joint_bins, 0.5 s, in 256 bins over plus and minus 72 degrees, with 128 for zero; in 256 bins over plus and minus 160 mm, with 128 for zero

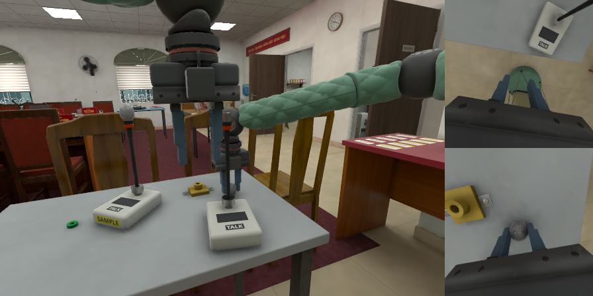R joints 99 20 -106 92 98 -76 -115, 799 54 25, 0 0 -100, 8 -100 0, 35. L joints 131 55 -113 137 114 -83 76, 500 198 234, 0 0 -100, 0 -100 0, 38. Torso joints 497. Camera 205 247 316, 93 -27 -25, -28 -96 -3

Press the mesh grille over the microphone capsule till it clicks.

133 129 130 129 132 124 128 55 128 128 128 128 128 128 128 88 128
